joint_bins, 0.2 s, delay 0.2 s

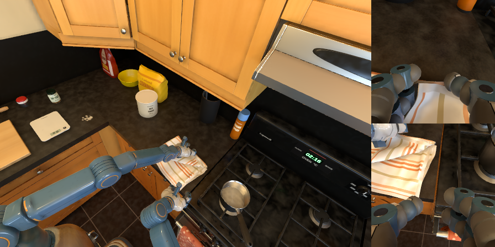R joints 52 88 83 124 38 -82 -25, 554 -115 1047, 74 6 -67, 8 -100 0, 24, tips 0 -24 115, 15 23 118, -15 22 117. L joints -12 87 -23 39 5 2 104, 817 51 961, 82 -12 -55, 2 -97 23, 27, tips 0 25 116, 15 -24 117, -15 -24 118. Torso joints 273. Camera 296 -293 1870, 53 41 -74, 67 -74 8

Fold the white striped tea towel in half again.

128 128 128 128 128 128 128 54 128 128 128 128 128 128 128 128 128 129 126 130 131 127 127 126 26 128 126 128 128 130 128 128 130 128 128
